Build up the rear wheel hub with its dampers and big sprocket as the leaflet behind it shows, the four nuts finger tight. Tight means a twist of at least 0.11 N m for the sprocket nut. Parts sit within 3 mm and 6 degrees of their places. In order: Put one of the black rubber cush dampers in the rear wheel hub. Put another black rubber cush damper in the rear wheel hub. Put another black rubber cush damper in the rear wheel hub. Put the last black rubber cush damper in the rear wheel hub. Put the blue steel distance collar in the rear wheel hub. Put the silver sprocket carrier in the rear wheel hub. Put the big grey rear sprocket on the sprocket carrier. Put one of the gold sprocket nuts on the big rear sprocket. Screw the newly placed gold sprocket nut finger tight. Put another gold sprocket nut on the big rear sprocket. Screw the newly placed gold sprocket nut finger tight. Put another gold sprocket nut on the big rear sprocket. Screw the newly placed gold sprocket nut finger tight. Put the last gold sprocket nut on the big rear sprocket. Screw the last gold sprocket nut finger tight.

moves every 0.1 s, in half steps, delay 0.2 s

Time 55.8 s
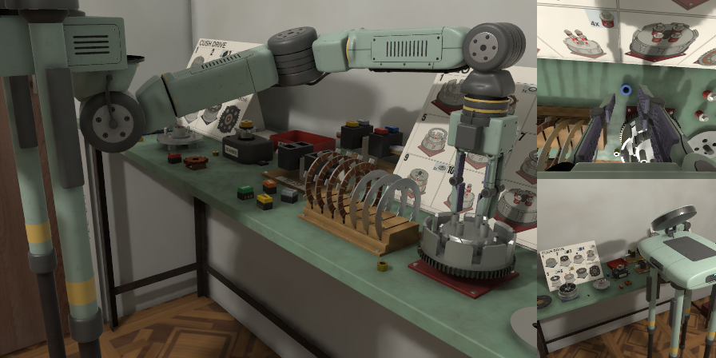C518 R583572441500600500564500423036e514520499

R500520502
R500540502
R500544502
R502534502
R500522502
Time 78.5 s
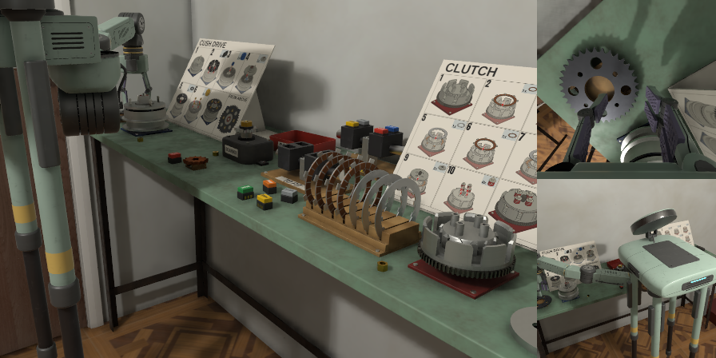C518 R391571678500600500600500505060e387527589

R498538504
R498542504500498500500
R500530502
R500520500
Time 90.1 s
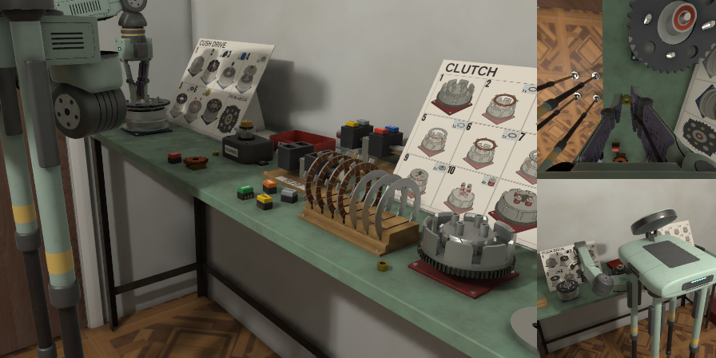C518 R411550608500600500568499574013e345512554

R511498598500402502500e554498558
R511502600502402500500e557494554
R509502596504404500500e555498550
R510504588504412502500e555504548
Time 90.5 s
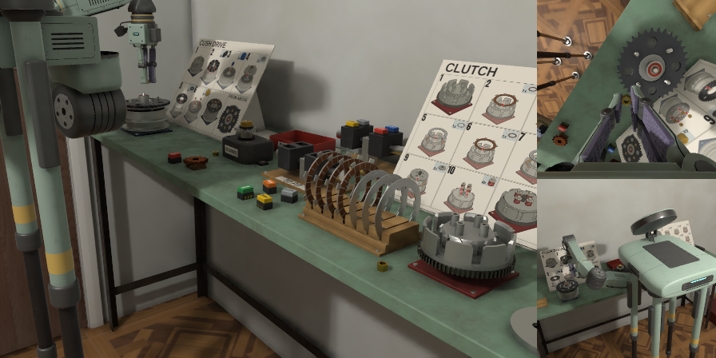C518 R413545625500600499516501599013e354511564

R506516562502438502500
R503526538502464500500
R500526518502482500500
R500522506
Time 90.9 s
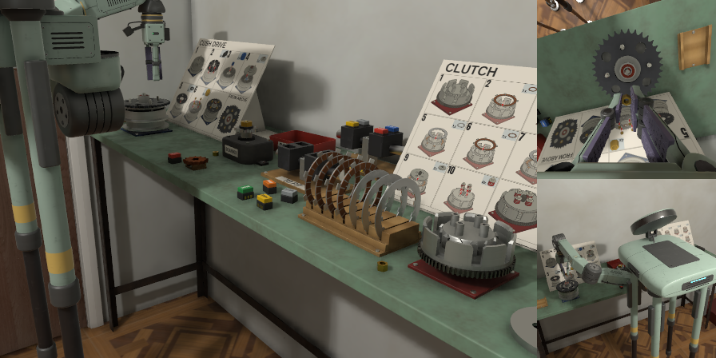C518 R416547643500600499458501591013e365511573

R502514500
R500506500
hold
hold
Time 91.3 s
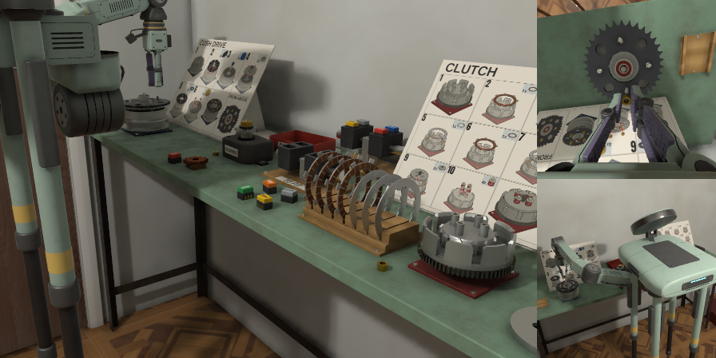C518 R416551645500600500451500587013e365513574

hold
R500512500500490500500
R500524500500482500500
R498530500500486500500
R498530500
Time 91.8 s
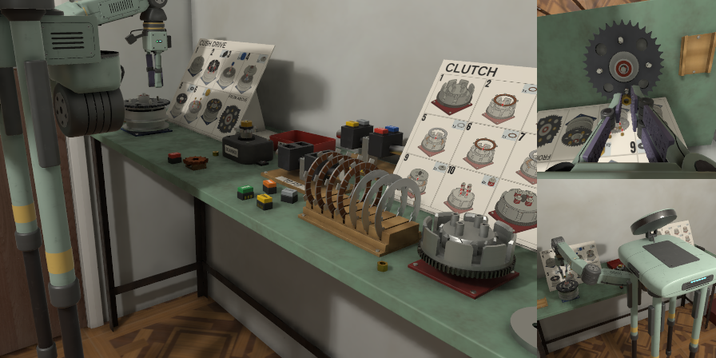C518 R416553645500600500447500585013e364513574

R500524500500498498500
R502518500
hold
R500502500
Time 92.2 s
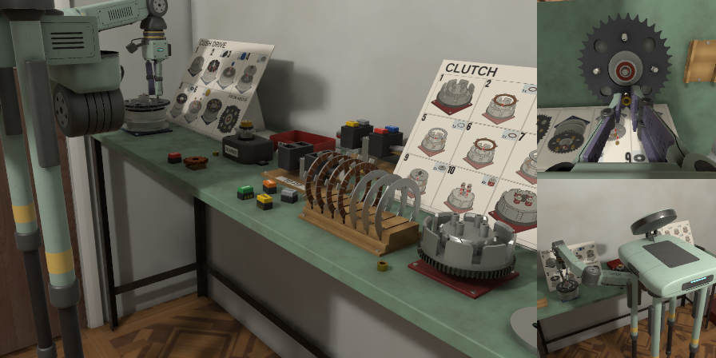C518 R416558645500600500443500582013e363516574

hold
hold
R500504502
R500508502500508500500
R500508500500550500500
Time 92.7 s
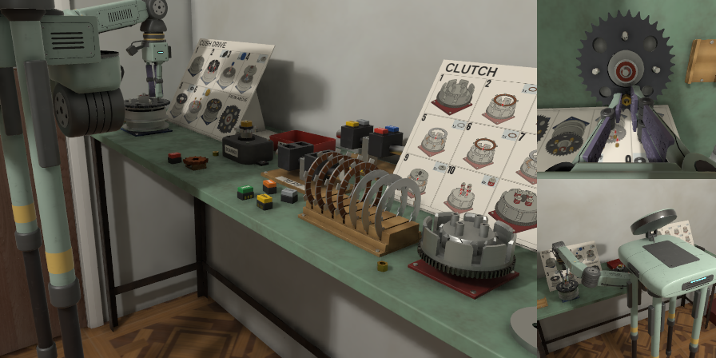C518 R416559645501600500443500582013e363516574

R500504500500594502500
R500502500500616500500
R500502500500622500500
R500502500500622500500
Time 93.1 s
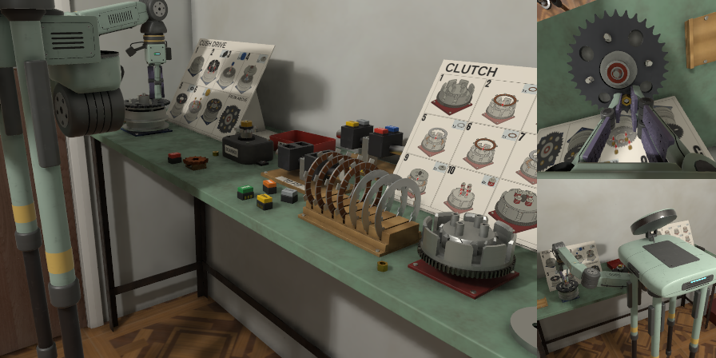C518 R416560645500600500475500597013e362518575

R500502500500624500500
R500502500500620500500e500498500
R500502500500624500500
R500502500500622500500
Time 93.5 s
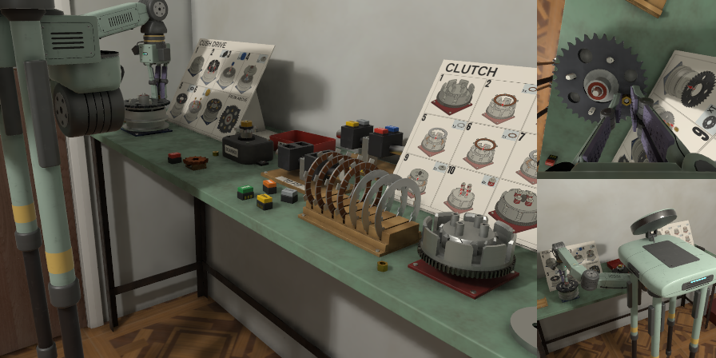C518 R416560645500600500559500581013e362521576

R500502500500620500500e502506504
R500502500500622500500e500490496
R500502500500622500500
R500502500500620500500
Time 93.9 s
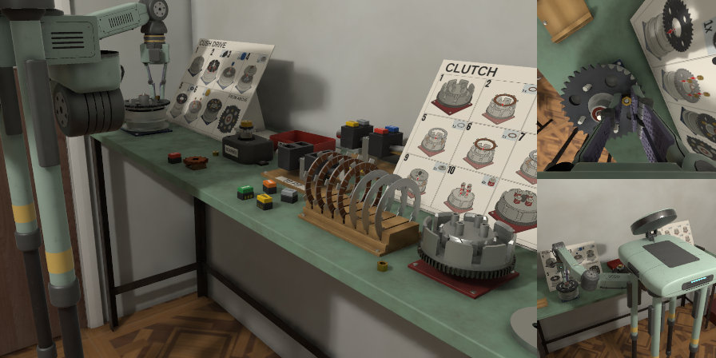C518 R416560645500600500600500504013e362522576

R500502500500622500500e500500500
R500502500500624500500e500490496
R500502500500624500500
R500502500500624500500
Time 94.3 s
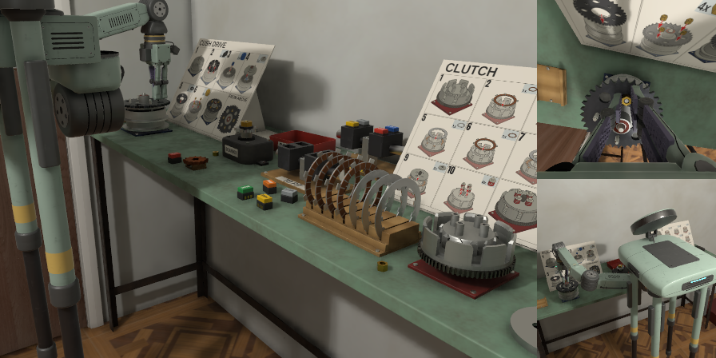C518 R416560645500600500566500425013e362521576

R500502498500624500500e498502500
R500502498500622500500e498490496
R500502498500622500500
R500502500500622502500
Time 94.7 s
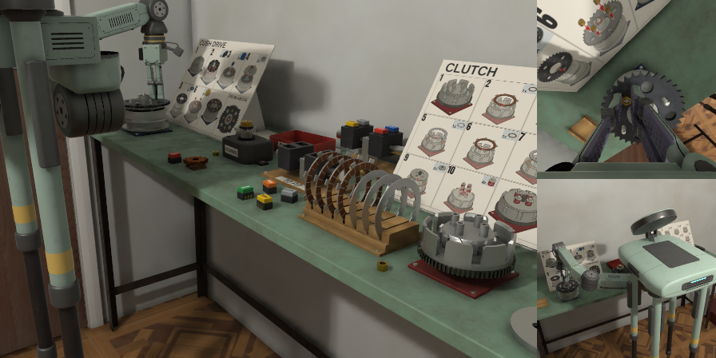C518 R416560645500600500482500402013e362521576

R500502500500624502500e500498498
R500502500500622500500e498490494
R498502500500622500500
R498502500500622500500
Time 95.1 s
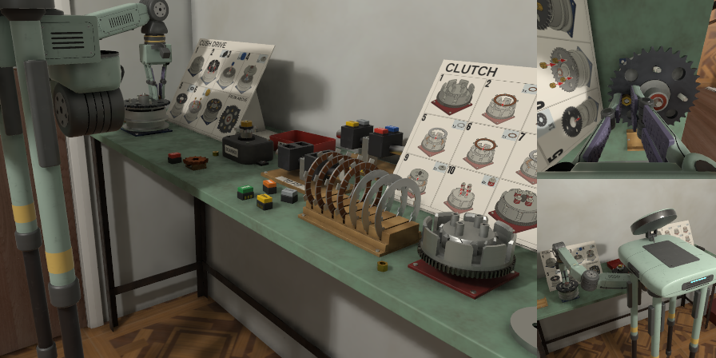C518 R416561645500600500412500453013e362521576

R498502500500614500500
R500502500500574500500
R500502500500528500500
hold
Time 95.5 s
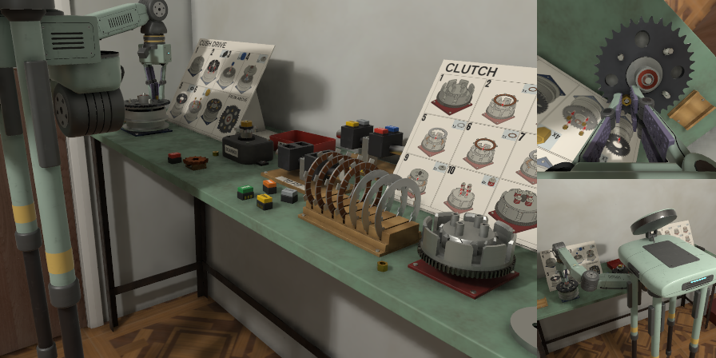C518 R416560645500600500407500537013e362523576

hold
R498502500500498500510
R498502500498498500507
R498502500498500500500
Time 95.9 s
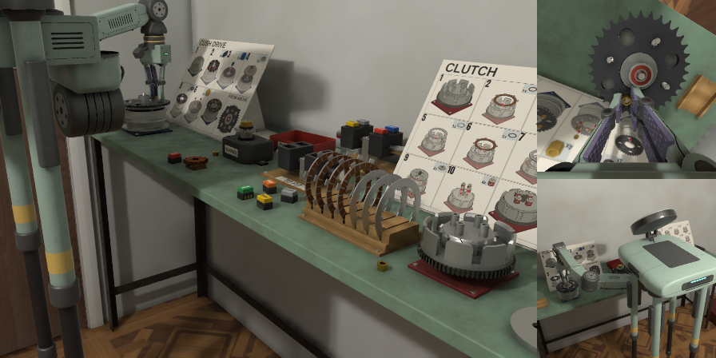C518 R416561645500600501413500549013e362523576

hold
R502500502500492500500
R502500506500450500500
R502500510500406500500
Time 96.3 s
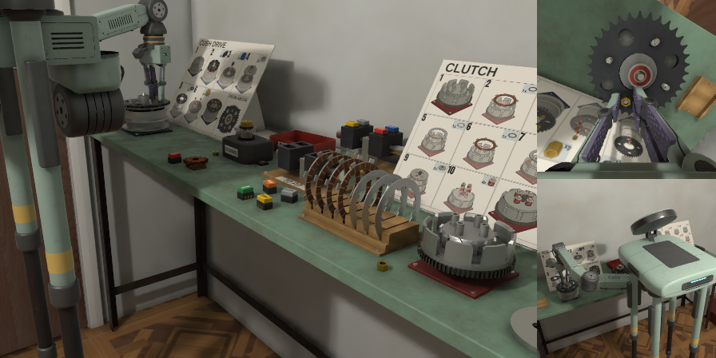C518 R415561645500600500413500548020e362523576

R500498506500384500500
R500498498500380500500
R500500492500380500500
R502500492500378502500
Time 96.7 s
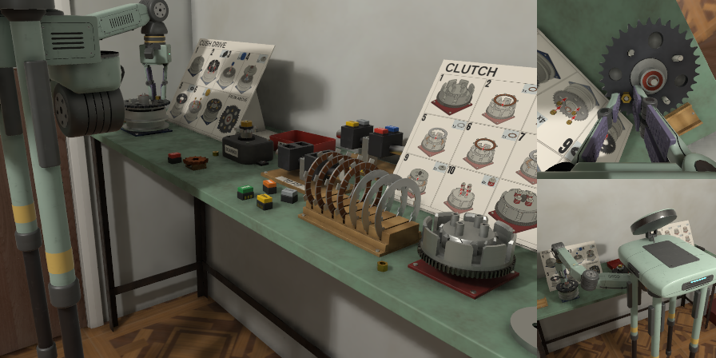C518 R416561646500600500401500484020e363520576

R506500496500378500500
R508500498500380500500
R504500502500382500500
R500500504500382500500e506472492
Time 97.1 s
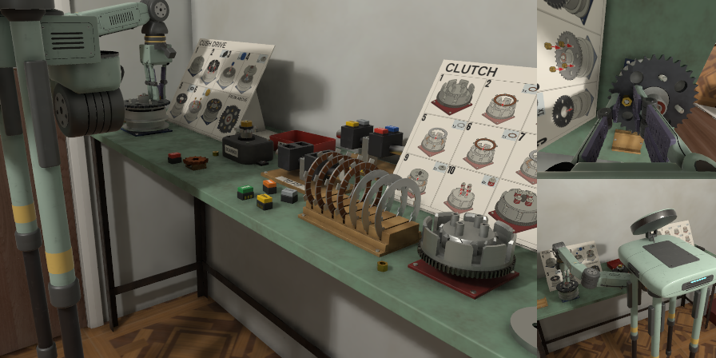C518 R416561645500600500441500419020e363517575

R494500504502380500500
R492500500502378500500e496490492
R494500498500380500500e496504498
R498500500500380500500
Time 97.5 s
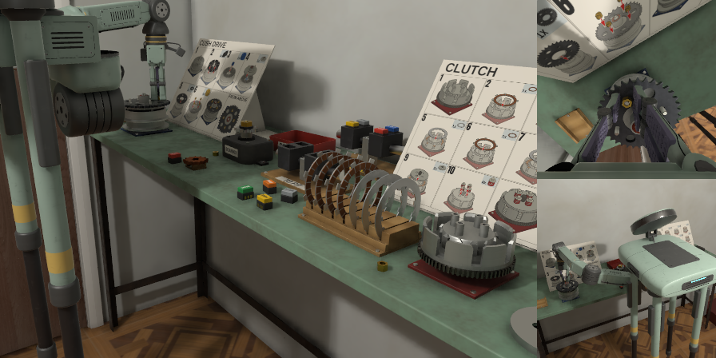C518 R416561646500600500525500403020e364512573

R500500500500380500500e500500500
R500500500500380500500e498504500
R498500500500380500500
R500500500500382500500e498504500
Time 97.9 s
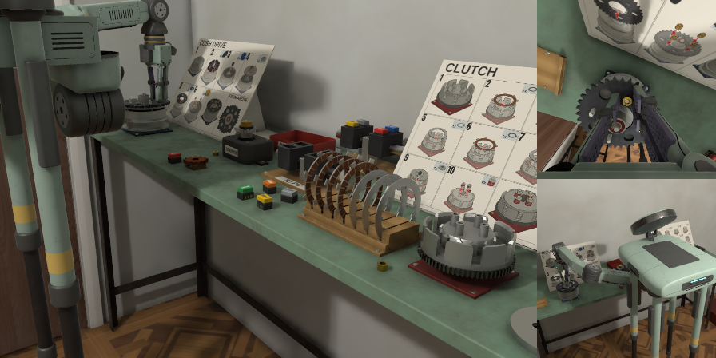C518 R416561645500600500590500457020e364512573

R500498498502382500500
R500500500500382500500e498498496
R500500500500380500500e498504500
R502500500500378500500
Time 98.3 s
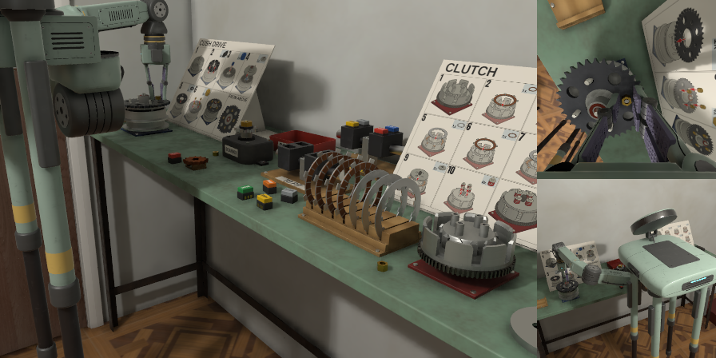C518 R416561645500600500586500551020e363511572

R500502500500378500500e498504500
R500500500500378500500e498506502
R500500500500380500500
R502500500500386500500e500502500
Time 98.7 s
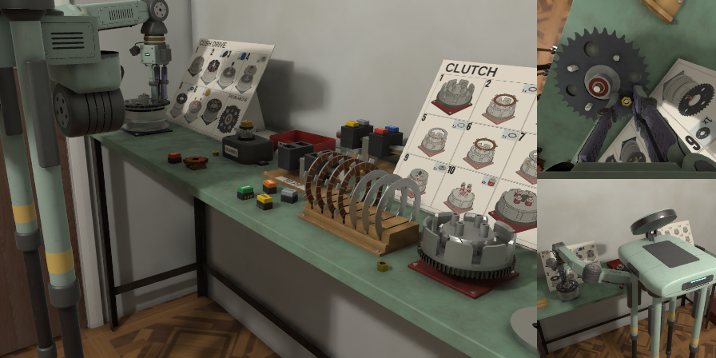C518 R416561645500600500514500599020e363512573

R500500500500418500500
R500500500500454500480e498508502
R500500500500480500500
hold
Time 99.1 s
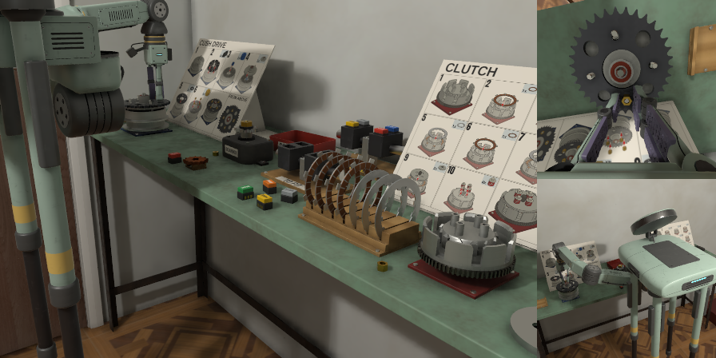C518 R416561645500600500451500587020e363512573

hold
R500500500500500500500
hold
hold
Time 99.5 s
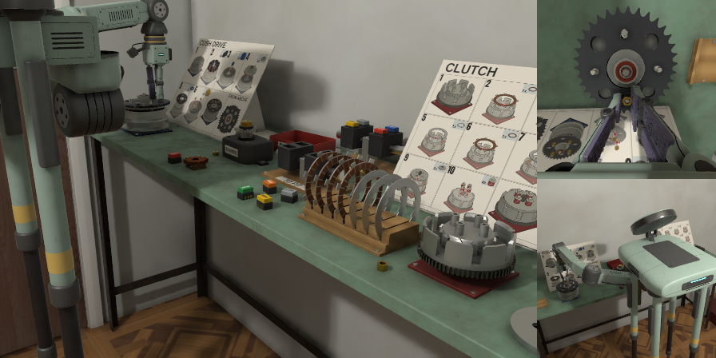C518 R416561645500600500443500582014e363513573

hold
R498500500500508500500
R498500500500550500500
R498500500500594500500
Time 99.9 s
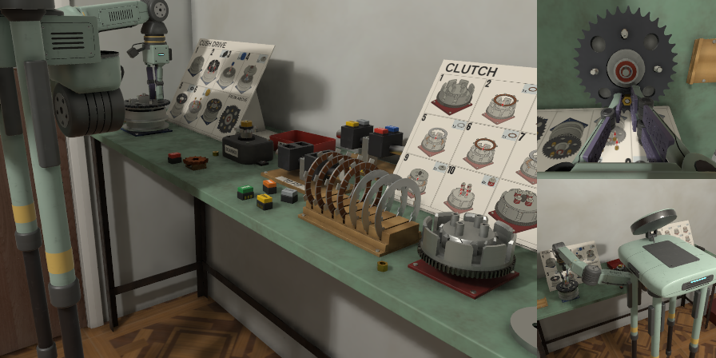C518 R416561645500600500443500582013e363513573

R498500500500616500500
R498500500500622500500
R500500500500622500500
R500500500500622500500
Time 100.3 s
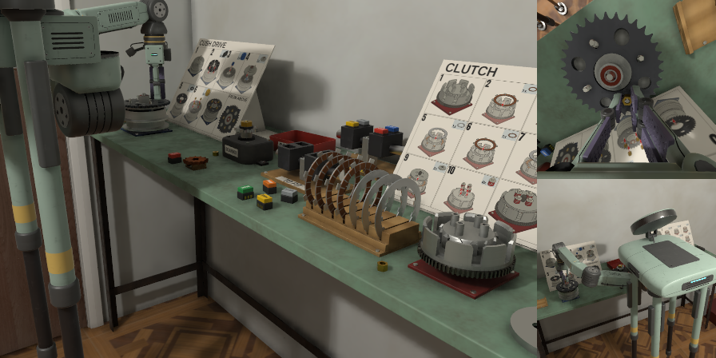C518 R416561645500600500496500600013e362516574

R500500502500624500500
R500500502500622500500
R500500502500624500500
R500500500500624500500e502500502
